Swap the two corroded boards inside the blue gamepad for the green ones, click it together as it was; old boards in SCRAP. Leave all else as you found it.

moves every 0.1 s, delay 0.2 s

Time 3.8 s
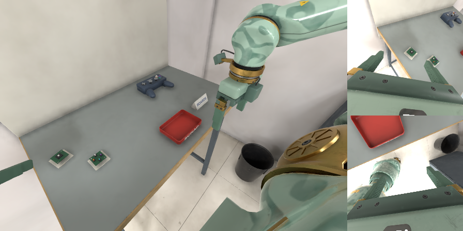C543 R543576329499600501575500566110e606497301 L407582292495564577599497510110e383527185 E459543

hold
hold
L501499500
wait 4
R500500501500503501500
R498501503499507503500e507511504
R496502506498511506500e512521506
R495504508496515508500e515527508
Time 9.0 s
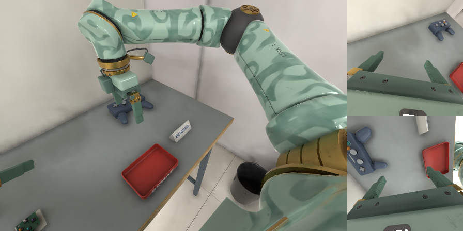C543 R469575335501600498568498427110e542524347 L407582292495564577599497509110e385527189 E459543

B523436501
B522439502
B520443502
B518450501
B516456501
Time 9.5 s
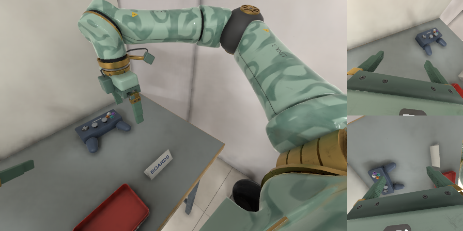C543 R469575334501600498568498427110e542524346 L407582292495564577599497510110e385527188 E459543

B513463501
B510471501
B507480500
B504489500
hold
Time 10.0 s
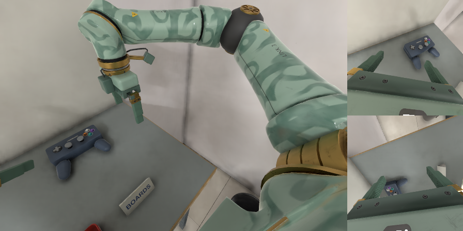C544 R469575334501600498568498427110e541524344 L407582292495564576599497510110e383527186 E459543

hold
hold
hold
hold
E505501
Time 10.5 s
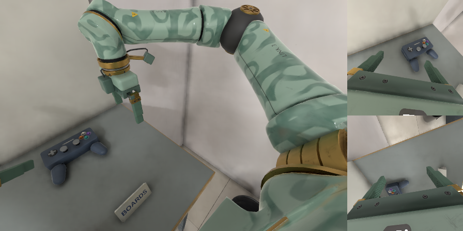C543 R469575335501600499568498427110e541524344 L407582292495564577599497509110e383527186 E459543

E523504
E550509
E583515
E614521
E638526
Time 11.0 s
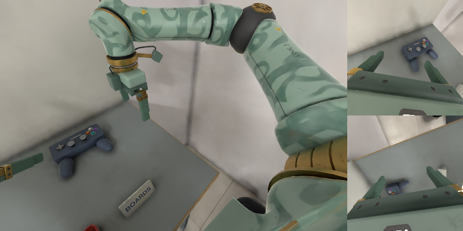C545 R481575338501600498559498419110e553524339 L414582303504564577600497498110e379527200 E466544

E655529
E662530
E659529
E646527
E625523
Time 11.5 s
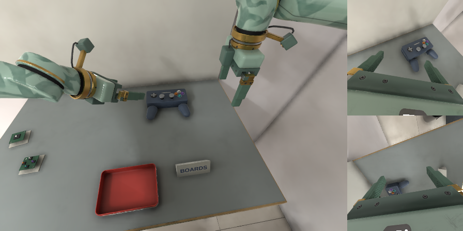C553 R560572326499600498489498401110e613521278 L487579346555564554572497431110e391525295 E508552

E596518
E562511
hold
hold
hold
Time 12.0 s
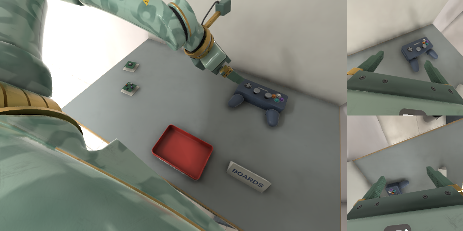C559 R601570283499600499437498422110e621520213 L550578338575564516524497403110e441523347 E541558

hold
hold
hold
R497502513500500500460 L507503492500491501493
R493506528500499500460 L514506483501482501500
R491509541500498500460 L521508477501474501500
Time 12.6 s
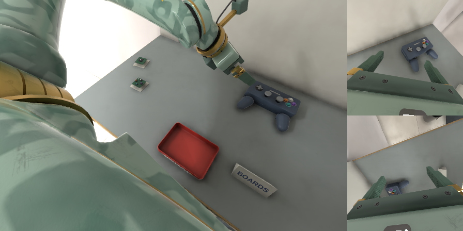C559 R602570280499600499435498424110e620520212 L553578337575564515522497403105e447523349 E542558

R489511548501498499460 L524508474501471501500
R488511552501499499465 L524507472501469501500e592488479
R488511552501499499500 L522506472502470500500e588486468
R488511551501498499500 L520507476502476500500e571489465
R486512548502498499500 L518509480501484500500
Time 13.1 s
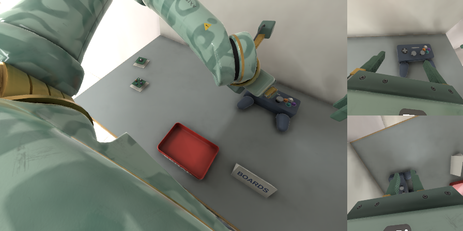C559 R596575304499600498437498422030e609522236 L564581325558565549565499424103e488519342 E542558

R482515535 L517511485500492500500
R478518520 L516512489500497500500
R478519507 L511508494
R480516500
R487509499
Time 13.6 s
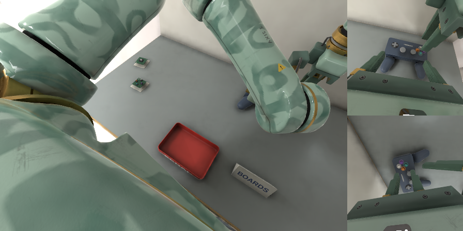C559 R588584321500600499439499421030e597528250 L574587316546564561579500439103e505521331 E542558

R495503499
hold
R500500499500499500500
hold
hold
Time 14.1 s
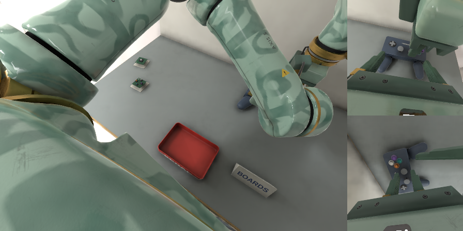C559 R584587321500600500439500421030e597530250 L574588316547564561579500439103e505521332 E542558

hold
hold
R501505500 L502506502
R502511501501500500500 L504512505501500500500
R502513501 L504514505
R501510500 L502511502
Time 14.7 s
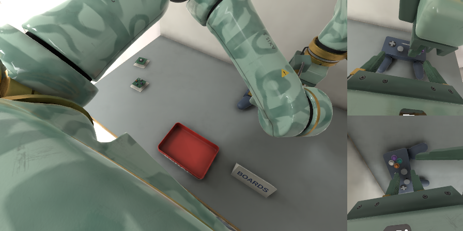C559 R584589321500600500439500421030e598531250 L575589317547564561579500439103e506523332 E542558

R499505499 L500510500
L500509499
L500508499
L499507499
R500500500500500500470 L499508500500500500500
